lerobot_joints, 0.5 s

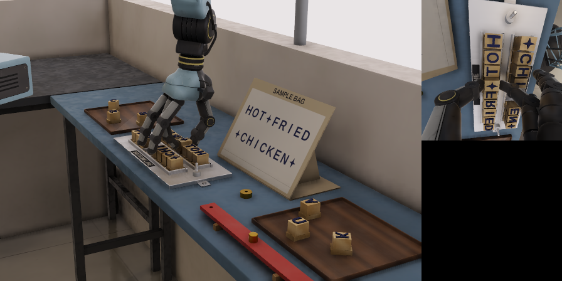R joints 64 49 39 121 -52 36 -135, 492 -275 48, -9 6 -99, -84 53 11, 24, tips 0 -25 175, 30 94 176, 0 22 178, -30 95 176. Torso joints 556. Camera -701 -1039 535, 82 47 -33, 50 -87 0
{"j1.pos": 64.5, "j2.pos": 48.5, "j3.pos": 38.6, "j4.pos": 121.4, "j5.pos": -52.4, "j6.pos": 36.3, "j7.pos": -134.9, "grip.pos": 16, "thumb_x.pos": 0.0, "thumb_y.pos": -25.3, "thumb_z.pos": 175.5, "index_x.pos": 30.3, "index_y.pos": 94.3, "index_z.pos": 176.3, "middle_x.pos": 0.0, "middle_y.pos": 22.2, "middle_z.pos": 177.7, "ring_x.pos": -30.3, "ring_y.pos": 95.0, "ring_z.pos": 176.0, "t1.pos": 556.4}

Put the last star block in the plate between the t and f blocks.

{"j1.pos": 63.7, "j2.pos": 49.3, "j3.pos": 37.6, "j4.pos": 121.1, "j5.pos": -53.4, "j6.pos": 35.5, "j7.pos": -134.2, "grip.pos": 6, "thumb_x.pos": 0.0, "thumb_y.pos": -12.6, "thumb_z.pos": 171.5, "index_x.pos": 30.3, "index_y.pos": 94.1, "index_z.pos": 176.3, "middle_x.pos": 0.0, "middle_y.pos": 4.1, "middle_z.pos": 170.7, "ring_x.pos": -30.3, "ring_y.pos": 94.8, "ring_z.pos": 176.1, "t1.pos": 556.4}
